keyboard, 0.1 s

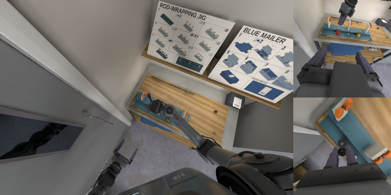R 26 814 228, -16 96 24, 84 0 55, 26. L -111 756 -49, 47 42 78, 86 0 -51, 94. Base. Camera 957, 0 93 36, 100 0 0

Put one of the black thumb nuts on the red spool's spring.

R> x10
